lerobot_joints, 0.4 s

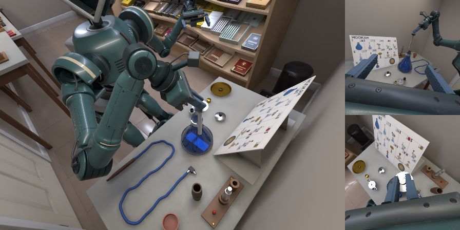R joints 70 46 -31 113 -105 100 20, 495 -206 377, 54 32 -78, 52 -85 1, 15. L joints 1 36 49 120 -57 90 -38, 335 324 355, 45 -89 -7, -89 -45 -1, 110. Torso joints 327. Base. Camera 575 -519 722, -31 55 -77, 93 36 -11
{"right_j1.pos": 70.2, "right_j2.pos": 46.4, "right_j3.pos": -31.3, "right_j4.pos": 113.0, "right_j5.pos": -104.7, "right_j6.pos": 100.0, "right_j7.pos": 20.3, "right_grip.pos": 13, "left_j1.pos": 0.5, "left_j2.pos": 35.9, "left_j3.pos": 48.9, "left_j4.pos": 120.3, "left_j5.pos": -57.5, "left_j6.pos": 90.4, "left_j7.pos": -37.9, "left_grip.pos": 100, "t1.pos": 327.1, "forward.pos": 0.0, "left.pos": 0.0, "turn_left.pos": 0.0}

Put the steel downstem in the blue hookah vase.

{"right_j1.pos": 71.8, "right_j2.pos": 47.6, "right_j3.pos": -32.4, "right_j4.pos": 113.6, "right_j5.pos": -100.5, "right_j6.pos": 98.7, "right_j7.pos": 19.0, "right_grip.pos": 0, "left_j1.pos": 0.6, "left_j2.pos": 36.0, "left_j3.pos": 48.9, "left_j4.pos": 120.3, "left_j5.pos": -57.4, "left_j6.pos": 90.3, "left_j7.pos": -37.8, "left_grip.pos": 100, "t1.pos": 326.0, "forward.pos": 0.1, "left.pos": -0.1, "turn_left.pos": 0.0}
